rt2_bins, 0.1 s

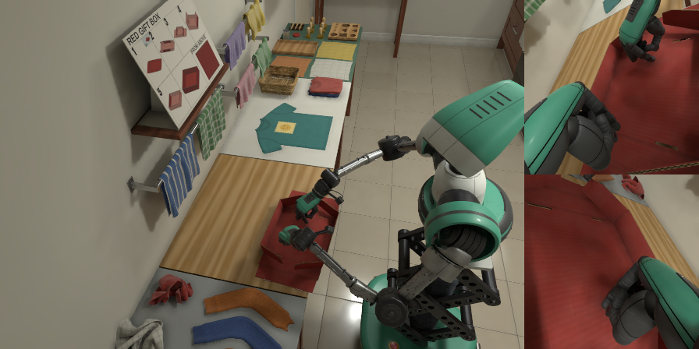R 532 -44 14, 6 4 -100, 76 64 8, 0, tips 21 44 80, 18 41 121, 6 43 75, -10 40 66, -22 39 60. L 540 145 90, 3 -4 -100, -58 81 -5, 0, tips 21 -44 80, 17 -48 124, 6 -43 75, -10 -40 66, -22 -39 60. Base. Camera 359 1027 1303, 23 -70 -68, -96 -26 -6

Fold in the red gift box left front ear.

0 128 128 128 128 128 128 255 128 128 128 128 129 129 128 128 128 128 128 128 128 128 128 130 121 127 129 128 123 255 128 128 128 128 128 128 128 128 128 128 128 128 128 128 128 128 128 128
